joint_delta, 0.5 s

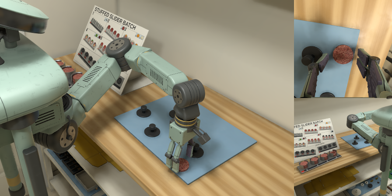R joints -21 110 76 119 66 92 -16, 518 -269 39, 0 0 -100, -99 -10 0, 72. Torso joints 587. Base. Camera -61 -776 757, 54 64 -54, 77 -64 2

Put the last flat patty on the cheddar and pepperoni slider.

R500493512508512489497500 B500500500
